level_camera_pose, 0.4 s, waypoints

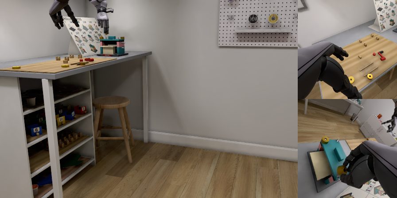R -308 30 2138, 0 100 0, 25 0 -97, 16, tips 15 30 124, 22 65 126, 5 57 124, -12 43 56, -28 40 51. L -379 -12 1408, 26 90 34, 84 -3 -55, 96, tips 15 10 124, 26 -104 125, 5 -104 126, -11 -40 66, -27 -38 59. Base. Camera 998, 0 24 97, 100 1 0
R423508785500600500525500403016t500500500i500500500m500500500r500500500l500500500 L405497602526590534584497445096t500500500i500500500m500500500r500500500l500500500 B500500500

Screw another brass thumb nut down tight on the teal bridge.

R422508784500600500526500403001t502514496i499488496m500497498 L405497602526590534584497446096t500501500i500500501m500501500
